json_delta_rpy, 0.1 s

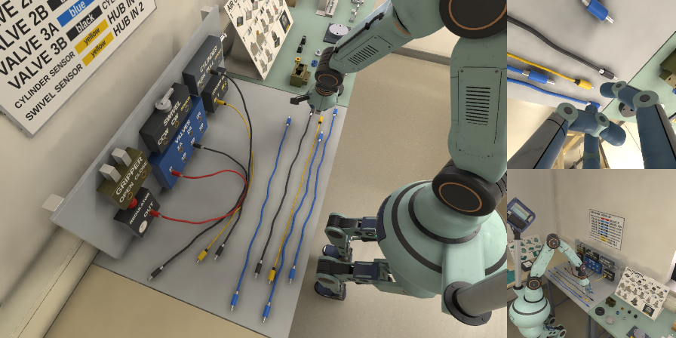R 326 -261 75, 2 -33 -94, 6 -94 33, 31, tips 0 28 102, 18 10 147, -18 10 146. Base. Camera 312 435 787, 17 -49 -86, -94 -34 1

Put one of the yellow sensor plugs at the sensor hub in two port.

{"arm": {"position": {"x": -5.6, "y": -1.8, "z": -4.3}, "rotation": {"roll": 0.1, "pitch": -0.1, "yaw": -0.7}}}
